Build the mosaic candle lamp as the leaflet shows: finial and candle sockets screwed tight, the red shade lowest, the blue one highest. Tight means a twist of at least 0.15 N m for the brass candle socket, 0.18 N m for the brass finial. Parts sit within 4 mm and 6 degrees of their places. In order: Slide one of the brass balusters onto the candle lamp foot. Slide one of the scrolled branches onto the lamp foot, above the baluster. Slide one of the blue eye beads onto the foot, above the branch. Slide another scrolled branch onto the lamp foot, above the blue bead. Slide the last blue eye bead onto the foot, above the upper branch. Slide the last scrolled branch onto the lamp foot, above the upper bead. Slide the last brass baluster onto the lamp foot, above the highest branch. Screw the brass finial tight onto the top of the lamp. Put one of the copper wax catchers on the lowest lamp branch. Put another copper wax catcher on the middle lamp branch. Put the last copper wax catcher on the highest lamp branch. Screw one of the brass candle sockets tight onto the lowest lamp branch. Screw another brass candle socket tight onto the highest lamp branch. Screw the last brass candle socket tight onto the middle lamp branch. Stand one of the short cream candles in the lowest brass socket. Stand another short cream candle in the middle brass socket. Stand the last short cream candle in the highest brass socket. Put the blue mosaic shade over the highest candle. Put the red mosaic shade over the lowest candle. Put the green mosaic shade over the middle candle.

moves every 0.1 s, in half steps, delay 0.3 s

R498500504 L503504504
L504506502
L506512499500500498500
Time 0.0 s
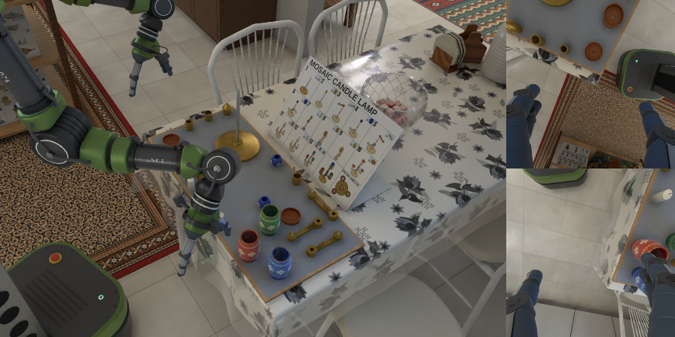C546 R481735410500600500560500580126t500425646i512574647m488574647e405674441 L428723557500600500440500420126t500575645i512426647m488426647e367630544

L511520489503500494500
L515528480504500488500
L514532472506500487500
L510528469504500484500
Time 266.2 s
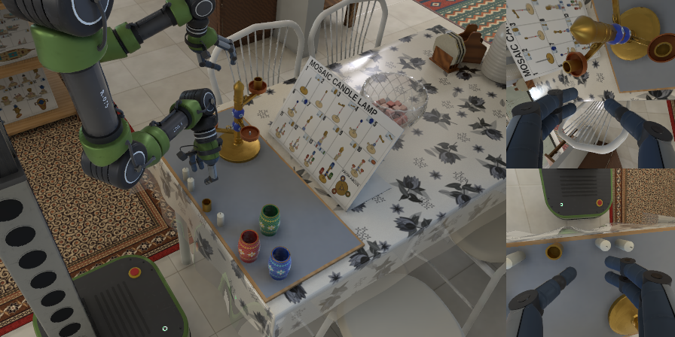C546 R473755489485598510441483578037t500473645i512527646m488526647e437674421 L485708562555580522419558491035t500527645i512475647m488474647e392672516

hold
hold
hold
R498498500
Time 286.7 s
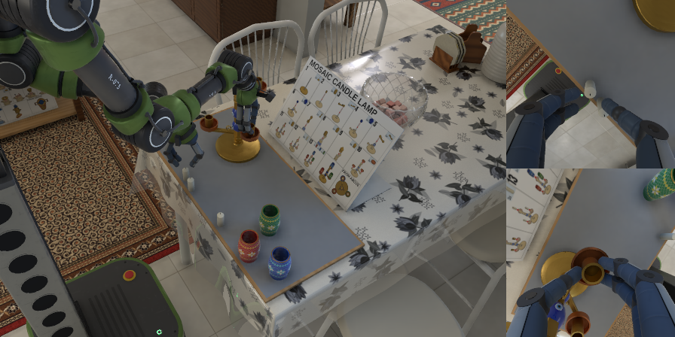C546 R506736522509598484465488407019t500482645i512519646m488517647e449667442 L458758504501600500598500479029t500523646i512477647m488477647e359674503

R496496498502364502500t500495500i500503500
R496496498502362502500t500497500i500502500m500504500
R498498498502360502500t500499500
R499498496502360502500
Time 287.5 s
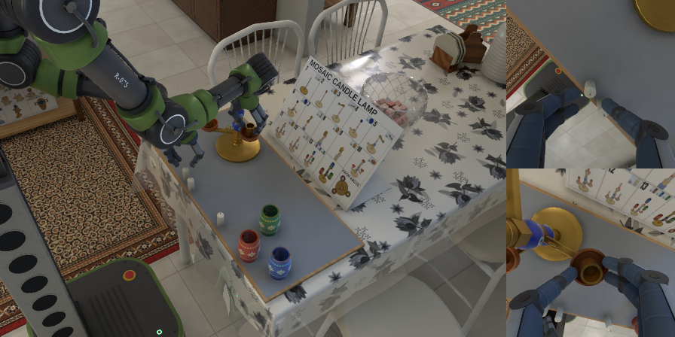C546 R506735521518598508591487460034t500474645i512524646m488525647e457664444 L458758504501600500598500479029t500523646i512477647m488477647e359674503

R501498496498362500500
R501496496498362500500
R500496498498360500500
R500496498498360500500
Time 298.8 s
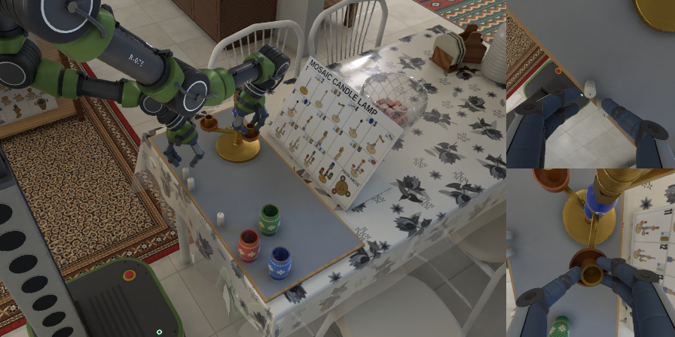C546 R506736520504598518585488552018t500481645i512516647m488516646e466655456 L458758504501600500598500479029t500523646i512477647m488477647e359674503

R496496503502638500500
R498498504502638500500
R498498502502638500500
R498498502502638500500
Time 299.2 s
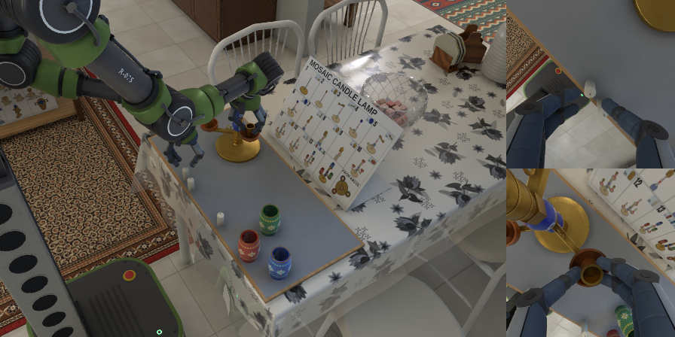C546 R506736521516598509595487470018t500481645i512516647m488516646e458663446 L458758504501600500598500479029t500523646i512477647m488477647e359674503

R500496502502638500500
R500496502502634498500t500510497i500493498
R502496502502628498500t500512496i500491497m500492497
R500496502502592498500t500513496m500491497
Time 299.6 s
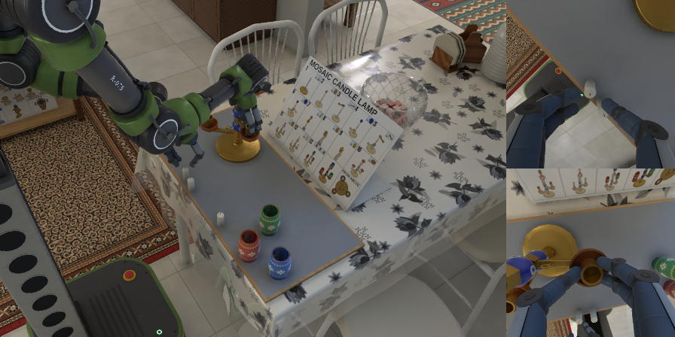C546 R506736521517598494540487409019t500481645i512516647m488516646e452667440 L458758504501600500598500479029t500523646i512477647m488477647e359674503

R500496502502550498500
R498496500i500490496
hold
hold
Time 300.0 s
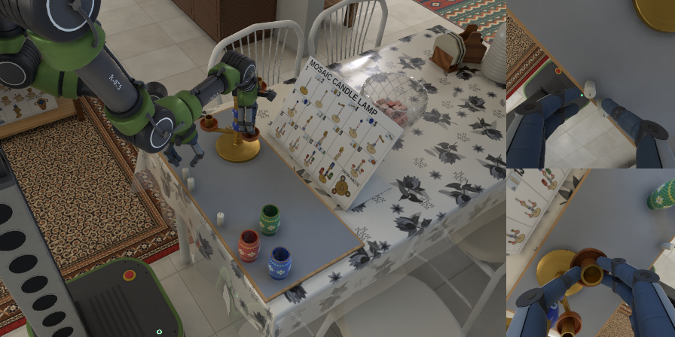C546 R506736521508598484467488406018t500481645i512516647m488516646e449667442 L458758504501600500598500479029t500523646i512477647m488477647e359674503

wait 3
R496494499
hold
hold
Rt500510496i500491497m500492497
R496494499500496500500t500504499i500496499m500497499
R496492499500468500500t500499500i500501500m500501500
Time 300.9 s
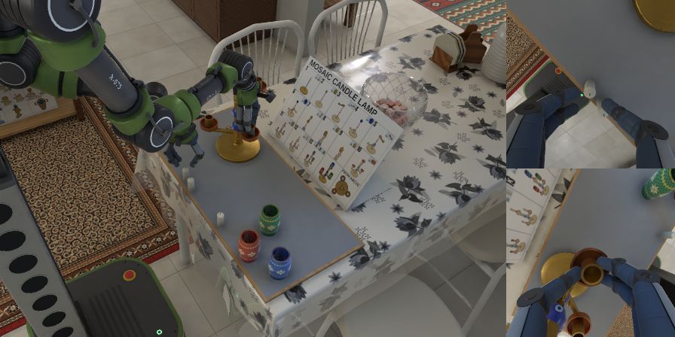C546 R506736521508598484460488409018t500482645i512517647m488516646e449667442 L458758504500600500598500479029t500523646i512477647m488477647e359674503

R494492499500434500500t500498500i500502500m500502500
R494492497500400500500t500497500i500503500m500503500
R495494495500382500500t500496500i500503499m500504500
R497496496500370500500t500495500i500506499m500506500
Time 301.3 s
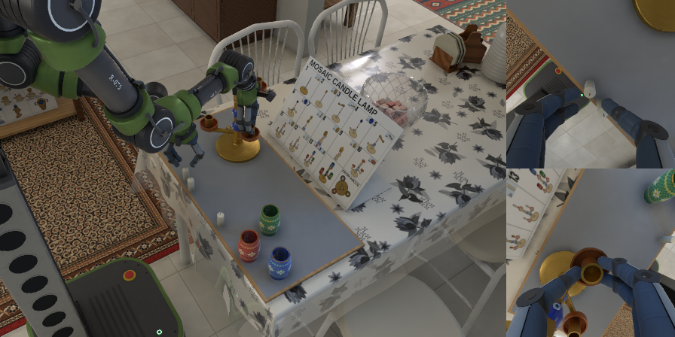C546 R506736521509598485470488405021t500480645i512519647m488517646e449667442 L458758504501600500598500479029t500523646i512477647m488477647e359674503

R499498496502364500500i500505499
R501500496502362500500t500498500i500503500
R499500496502360502500m500502500
R499498496500360502500
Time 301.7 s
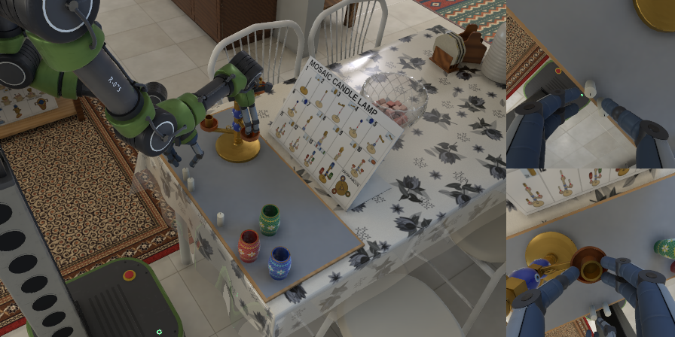C546 R506735521518598494539487409030t500476645i512523647m488522646e450668440 L458758504501600500598500479029t500523646i512477647m488477647e359674503

R499498496500362502500
R501498494498362500500
R503498494498362500500
R502498496498362500500
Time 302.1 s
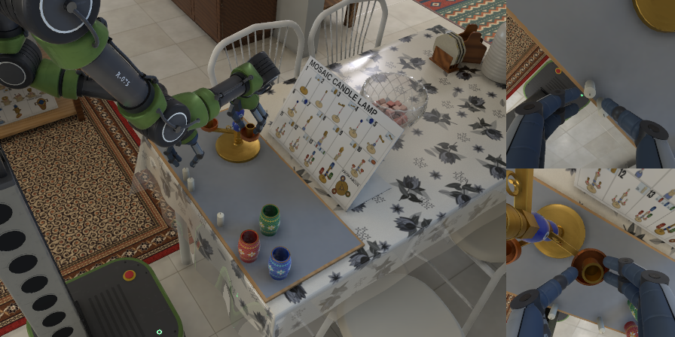C546 R506735521516598510595487470033t500474645i512525647m488524646e457664444 L458758504501600500598500479029t500523646i512477647m488477647e359674503

R501498496498362502500
R501498496498362502500
R501498496498360500500
R502498498498360498500
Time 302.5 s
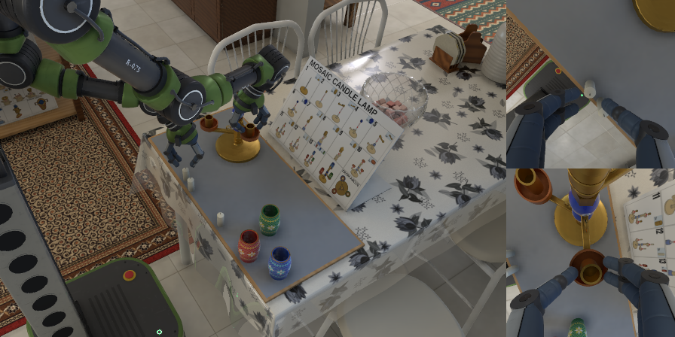C546 R506735521504598520585487551033t500474645i512525647m488525646e465657453 L458758504501600500598500479029t500523646i512477647m488477647e359674503

R502496500498360498500
R502496502498362498500
R500498500498362498500
R500500502500362498500
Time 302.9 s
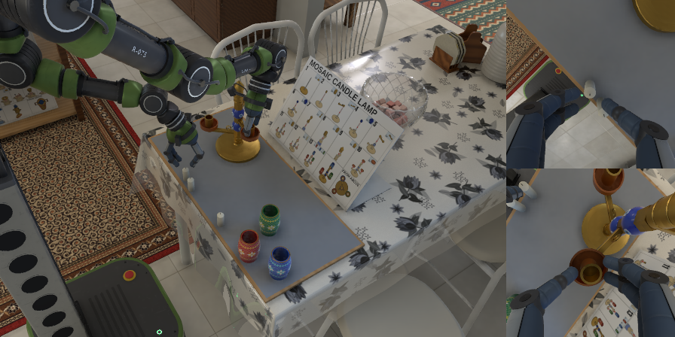C546 R506735521488598516518487598033t500474645i512525647m488525646e468649462 L458758504501600500598500479029t500523646i512477647m488477647e359674503

R500502502500360498500
R500502502501360496500
R498502500501366496500
R498502500501404496500
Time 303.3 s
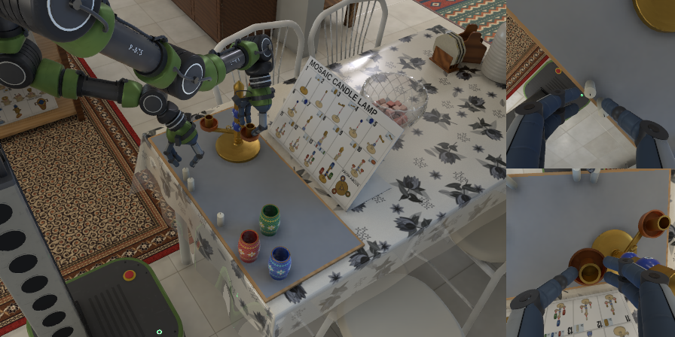C546 R506735521480598501439487578033t500474645i512525647m488525646e464650465 L458758504501600500598500479029t500523646i512477647m488477647e359674503

R498500500500450498500
hold
hold
R498500498
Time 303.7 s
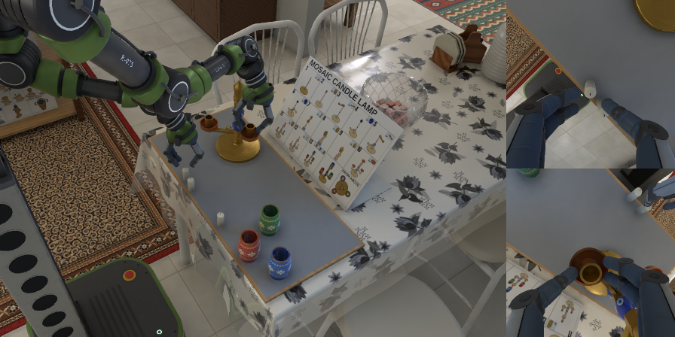C546 R507736521485598488402488518033t500474645i512525647m488525646e456657458 L458758504501600500598500479029t500523646i512477647m488477647e359674503

hold
hold
hold
R499500496
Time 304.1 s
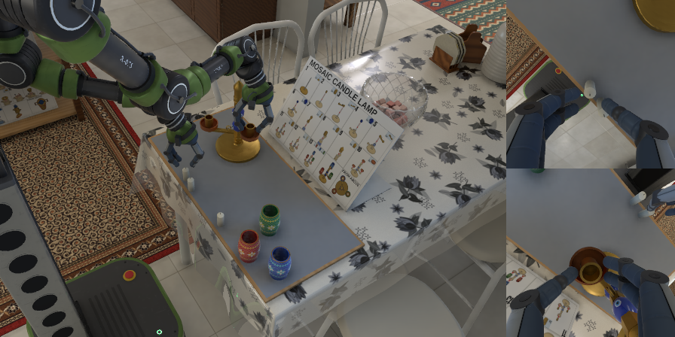C546 R507736521486598488402488515033t500474645i512525647m488525646e456658458 L458758504500600500598500479029t500523646i512477647m488477647e359674503

hold
hold
hold
Rt500503500i500496500m500497500
Rt500505500i500495500m500495500
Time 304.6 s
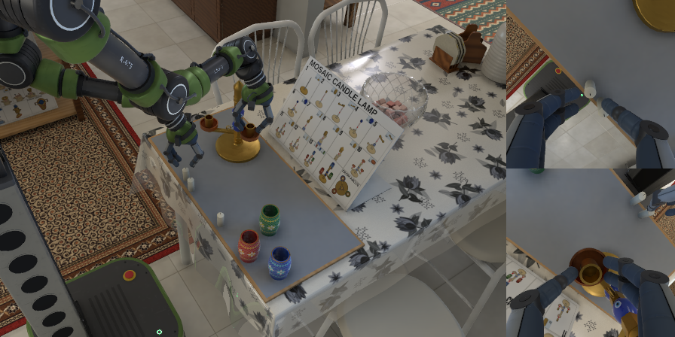C546 R507736521486598488402488515033t500474645i512525647m488525646e455658457 L458758504501600500598500479029t500523646i512477647m488477647e359674503

Ri500495500
Rt500505500i500495500m500495500
Rt500499500i500495500m500495500
Rt500499500i500495500m500495500
Rt500499500i500495500m500495500
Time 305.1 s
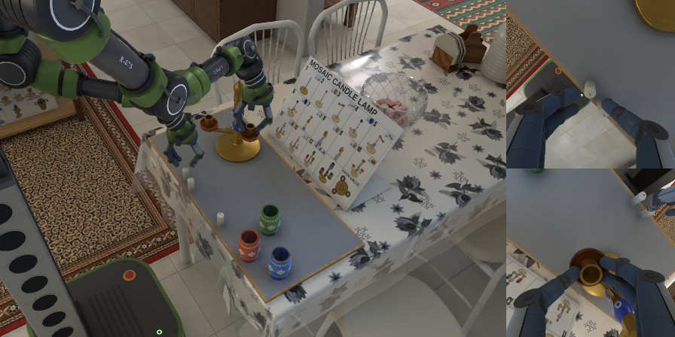C546 R507736521486598488402488515025t500478646i512520647m488521646e456658457 L458758504501600500598500479029t500523646i512477647m488477647e359674503

R498500498500504500500t500502500i500499500m500499500
R500500498500530500500t500511496i500493497m500494497
R501500496502564500500t500519493i500487495m500488495
R501498496500598500500t500524489i500483492m500483492
R499498496500618500500t500517493i500488495m500488495
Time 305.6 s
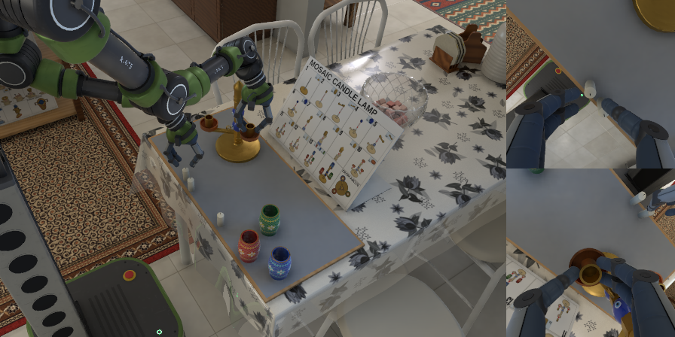C546 R506736521486598488402488516022t500477646i512516647m488517647e456658457 L458758504501600500598499479029t500523646i512477647m488477647e359674503

R499496496498630500500t500516494
R497496494500634500500t500517493i500487495m500486495
R497496494498636500500t500520492i500485494m500484494
R497496494500636502500t500521491i500484493
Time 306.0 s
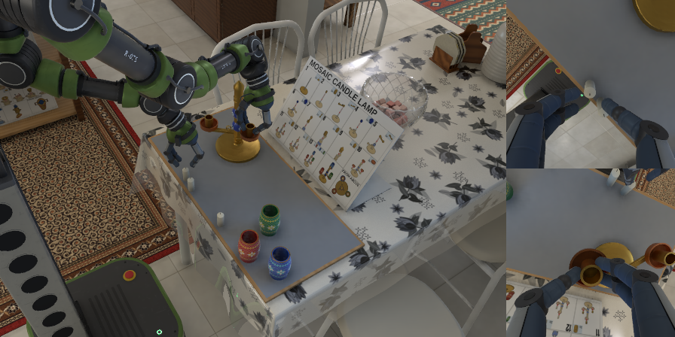C546 R507736521481598497422487561017t500481644i512515646m488516646e460653462 L458758504500600500598500479029t500523646i512477647m488477647e359674503

R495496495500634502500t500515494i500488495m500488495
R495496495500634502500t500516494m500487495
R495496495500634502500t500518492i500486494m500485494
R494496497500634502500t500515494i500488495m500487495
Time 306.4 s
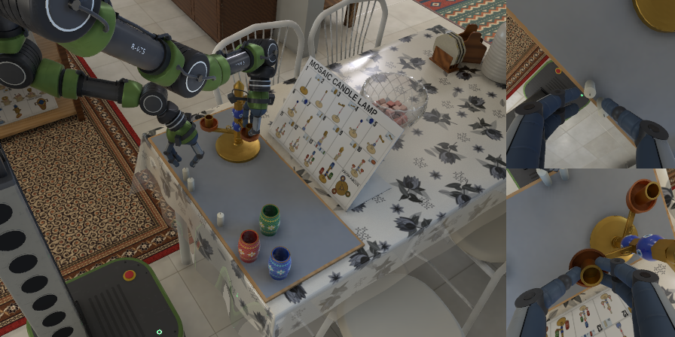C546 R506736520486598512492487599017t500481644i512515646m488516646e467648465 L458758504501600500598500479029t500523646i512477647m488477647e359674503

R492496497500628502500t500517493i500486494m500486494
R492496497500620502500t500519492i500485493m500484493
R494496497500604502500t500520491i500484493m500483493
R494496497502588502500t500520492i500483493
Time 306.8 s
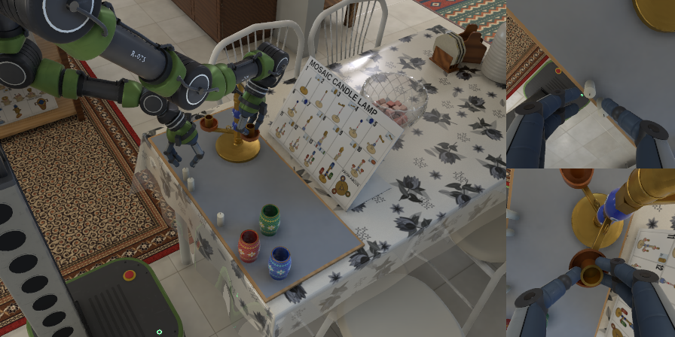C546 R506736521499598519567487573017t500481644i512515646m488516646e467653458 L458758504500600500598500479029t500523646i512477647m488477647e359674503

R494496499502578500500
R494496499502576500500
R494496499500576500500
R494496499500576500500
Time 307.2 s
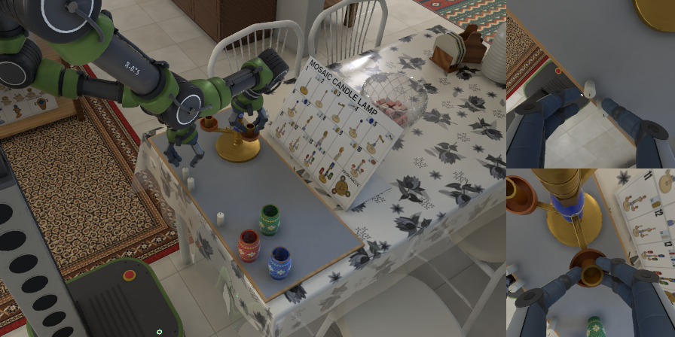C546 R506736521510598515598488516017t500482644i512515646m488516646e463659451 L458758504500600500598500479029t500523646i512477647m488477647e359674503

R494496499500574500500
R496496499502574498500
R498496500502574498500
R498496500500576498500
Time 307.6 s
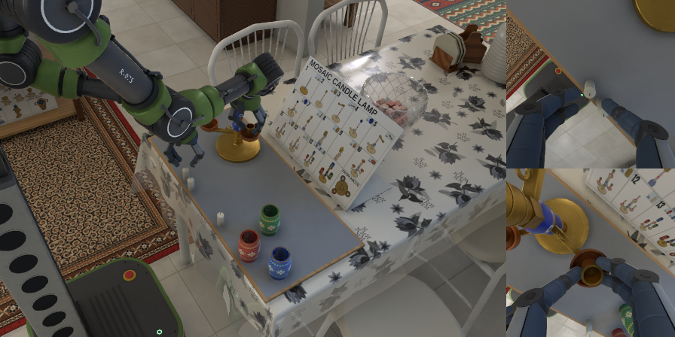C546 R506736521515598509595488470017t500482644i512515646m488516646e458663445 L458758504500600500598500479029t500523646i512477647m488477647e359674503

R498496500500576498500
R498496502500576498500
R498496502502574498500
R498494502500574498500
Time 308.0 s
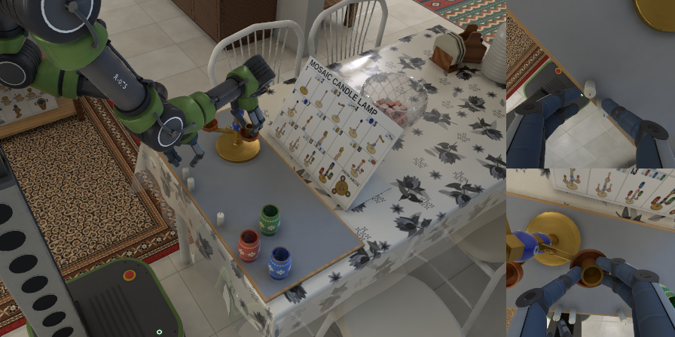C546 R506736521518598501571488431017t500482644i512515646m488516646e454666441 L458758504500600500598500479029t500523646i512477647m488477647e359674503

R498494502500574498500
R498496502500572498500
R498494502502550498500
hold
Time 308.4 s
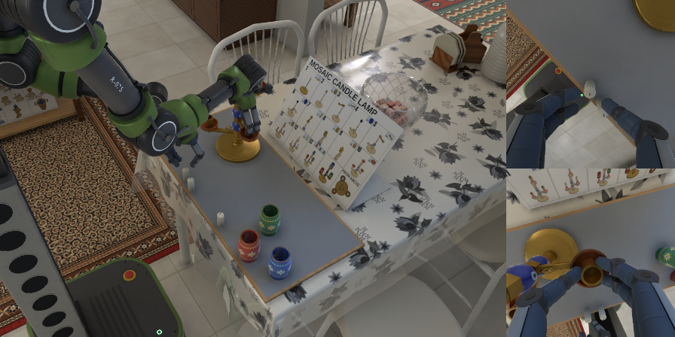C546 R506736521516598493533488406017t500482644i512515646m488516646e451668440 L458758504500600500598500479029t500523646i512477647m488477647e359674503

R498496500500508498500
hold
hold
Rt500514495i500487495m500486495 L500512500
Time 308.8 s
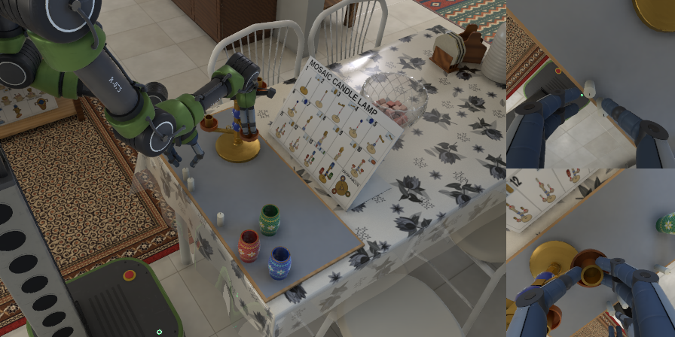C546 R506736521513599489502489401017t500482644i512515646m488516646e449668439 L458758504500600500598500479029t500523646i512477647m488477647e359674503

Rt500505498i500495498m500495498 L500526500500500502500
Rt500499500i500501500m500501500 L500538500
R496492501t500498500i500502500m500502500 L500542500
R494476503t500497500i500503500m500503500 L498540500
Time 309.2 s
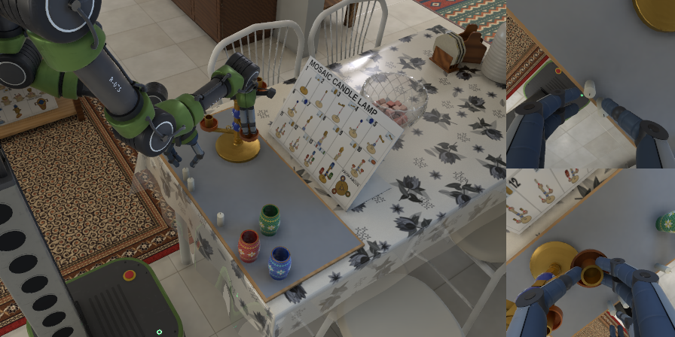C546 R506736521513599489501488401017t500482644i512515646m488517646e449668440 L458758504500600500598500479029t500523646i512477647m488477647e359674503

R492460503498498498500t500496500i500503500m500504500 L498534500
R490450499500484498500t500494500i500507499m500506500 L498520500
R489454489500468498500t500496501i500507499
R489472472500448500500t500497501i500505500m500504500
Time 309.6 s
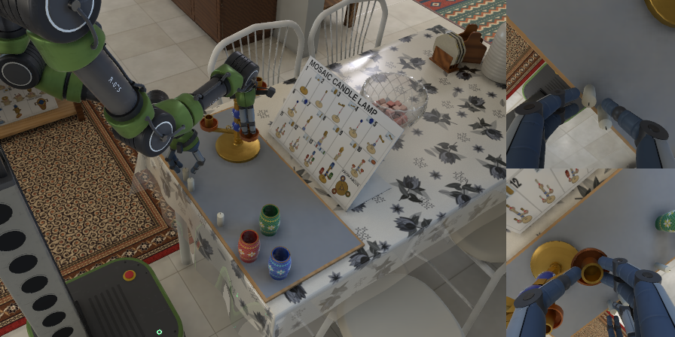C546 R505735521513599489500488401023t500479644i512519647m488519647e449668440 L459766504499600500598501479029t500523646i512477647m488477647e363674503

R487492458500434502500
R486504450499426504500
R487506448499422504500
R488506450500420502500
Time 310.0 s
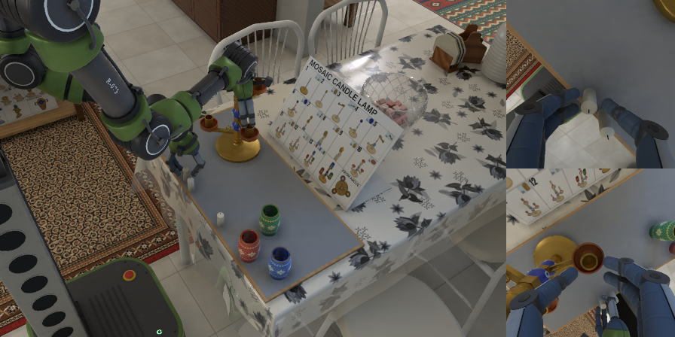C546 R504727520516598491517488402034t500474645i512525646m488525647e448669437 L459768504500600500598500479029t500523646i512477647m488477647e364674503

R490504452498418500500
R492504453498418498500
R492504455499420496500
R493504457501420492500
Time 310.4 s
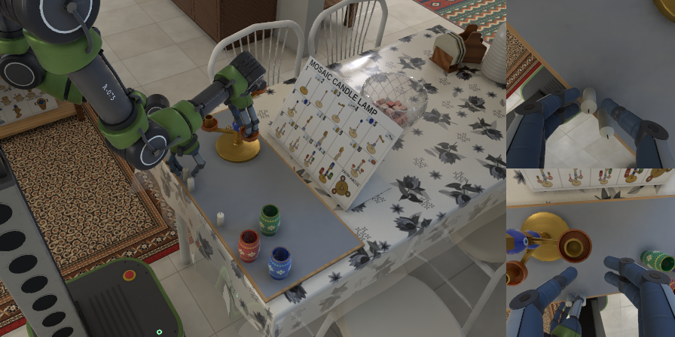C546 R502728511517599499560489421035t500474646i512526647m488526647e447671432 L459768504500600500598500479029t500523646i512477647m488477647e364674503

R491502459504422488500
R491500461504422482500
R491500463507424479500
R490500466505424474500
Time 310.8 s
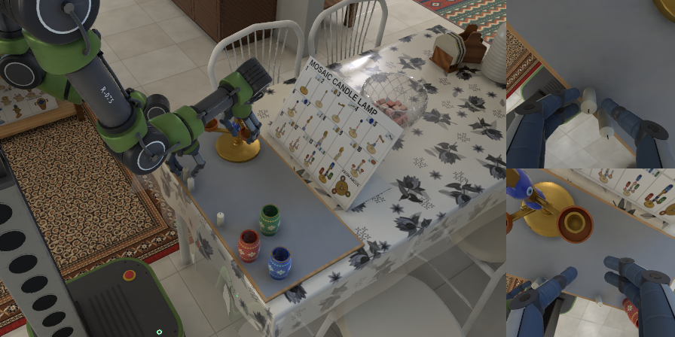C546 R501729504518598506587487453035t500474646i512526647m488526647e447671429 L459768504500600500598500479029t500523646i512477647m488477647e364674503

R490502468506424472500
R490500470502424470500
R488500470500426470500
R487500472496426471500
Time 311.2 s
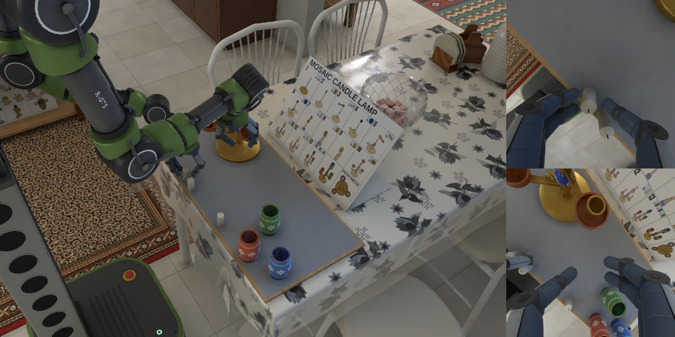C546 R500730497523595521597475504035t500474646i512526647m488526647e443673424 L459768504500600500598500479029t500523646i512477647m488477647e364674503

R487500474493430473500
R490500481494450483500
R493500489495474491500 L498500500
hold
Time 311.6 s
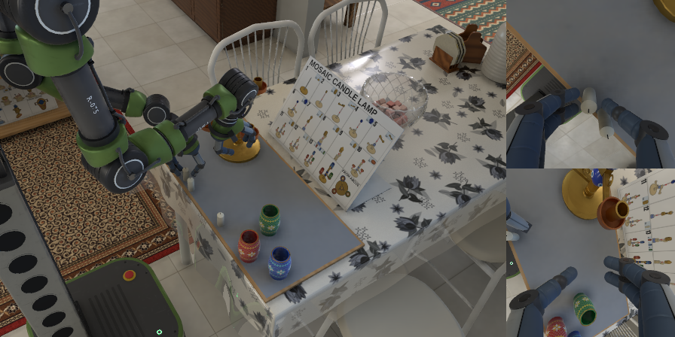C546 R498730492527590534579459545035t500474646i512526647m488526647e437674419 L459768504500600500598500479029t500523646i512477647m488477647e364674503

hold
hold
hold
R498498500
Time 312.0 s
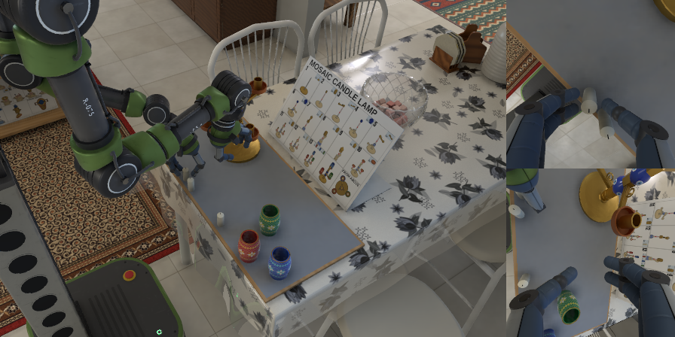C546 R497730490526589538564455562035t500474646i512526647m488526647e435674417 L459768504500600500598501479029t500523646i512477647m488477647e364674503

R500498502
hold
hold
hold
hold
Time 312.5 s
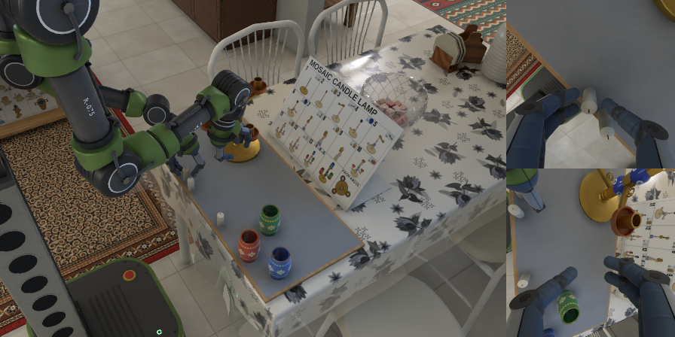C546 R497730490526589537564455562035t500474646i512526647m488526647e435674417 L459768504500600500598500479029t500523646i512477647m488477647e364674503

R493500489495474493500
R489502478488448486500
R485504472482430484500
R484506470478426485500
R484508468473426488500
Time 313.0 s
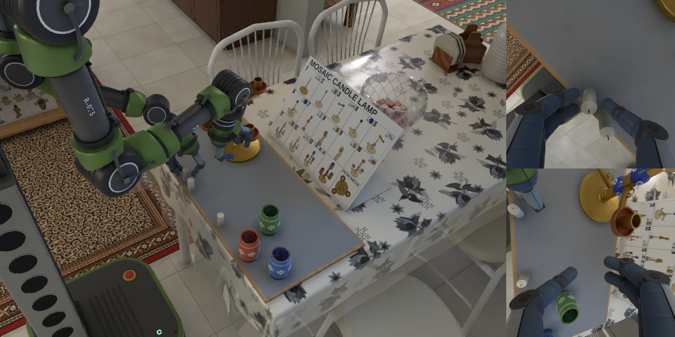C546 R497730490526589538561455565035t500474646i512526647m488526647e435674417 L459768504500600500598501479029t500523646i512477647m488477647e364674503

R484510468471426492500
R484512466468426496500
R485514464466426500500
R485516464466426502500
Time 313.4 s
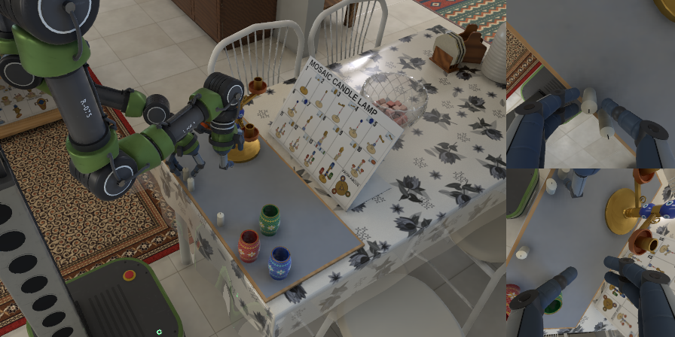C546 R495731485518592536522461589035t500474646i512526647m488526647e433674415 L458768504500600500598500479029t500523646i512477647m488477647e364674503

R485518464467426504500
R487522462471424504500
R487526462475424503500
R488528464482422502500
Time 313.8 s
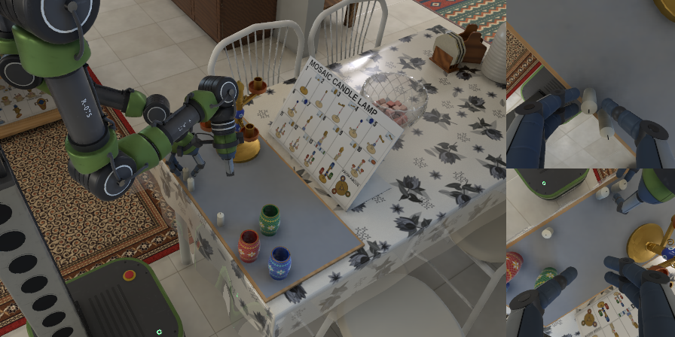C546 R492734478505597522479479595035t500474646i512526647m488526647e432675415 L459768504499600500598501479029t500523646i512477647m488477647e364674503

R488530466486422500500
R490530468490420497500
R490532470493420495500
R491534475497420494500
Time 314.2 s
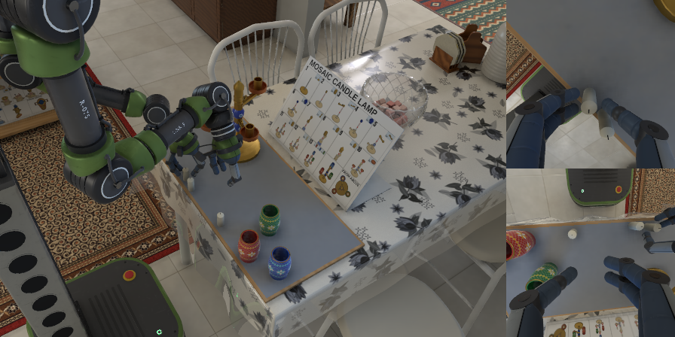C546 R490738472496600507437492577035t500474646i512526647m488526647e430675412 L459768504500600500598500479029t500523646i512477647m488477647e364674503

R493538477501420494500
R492542481503420494500
R492544483502420496500
R494546485502424496500
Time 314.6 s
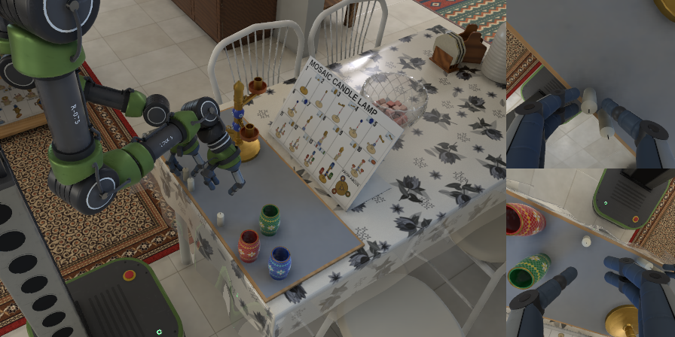C546 R489744466496600499408497539035t500474646i512526647m488526647e425674404 L459768504500600500598500479029t500523646i512477647m488477647e364674503

R494546487504430497500
R495540489504444499500
R497530492504460499500
R499516494502476498500
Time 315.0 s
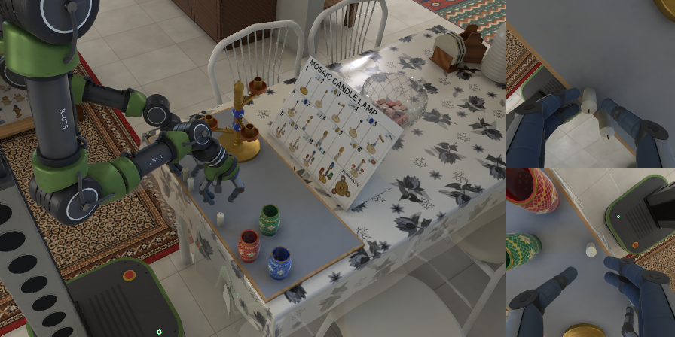C546 R488752463499600498400499490035t500474646i512526647m488526647e419673398 L459768504500600500598501479029t500523646i512477647m488477647e364674503

hold
hold
hold
hold
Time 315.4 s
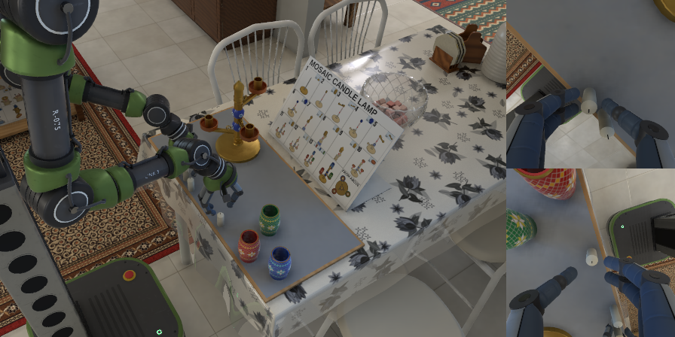C546 R487758462500600500407500463035t500474646i512526647m488526647e415672396 L459768504500600500598501479029t500523646i512477647m488477647e364674503

hold
hold
L500500500
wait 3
Lt500495500i500506500m500505500
hold
Lt500495500i500506500m500505500
Lt500495500i500506500m500506500
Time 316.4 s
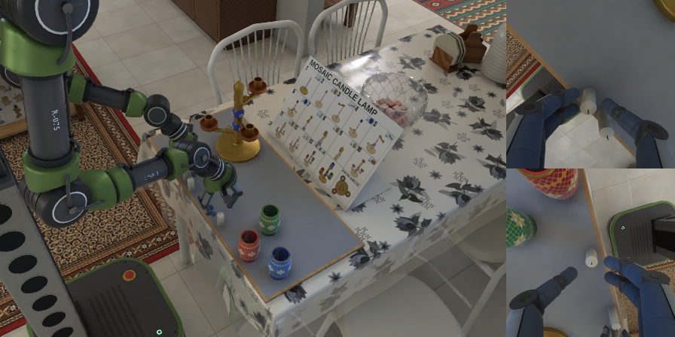C546 R487758462500600500408500461035t500474646i512526647m488526647e415672396 L459769504499600500598501479029t500523646i512477647m488477647e364675503

Lt500495500i500506500m500505500
Lt500495500i500506500m500505500
Lt500497500i500506500m500506500
Lt500497499i500503499m500502499
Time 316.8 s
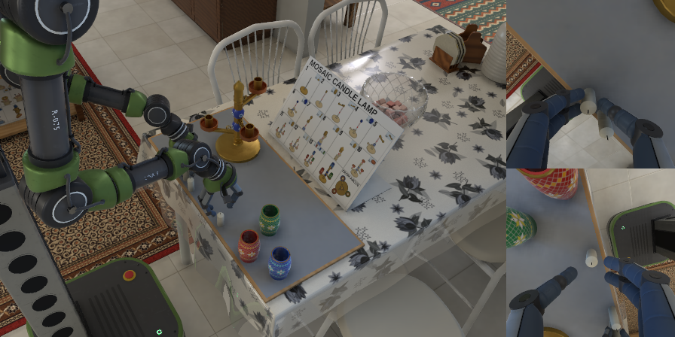C546 R487758462500600500408500461035t500474646i512526647m488526647e415672396 L459769504500600500598501479016t500517646i512485647m488484647e364675503

Lt500493497i500506497m500505498
L498496500t500489495i500508496m500507497
L498478500t500488495i500509496m500508497
L498458500i500510496m500509496
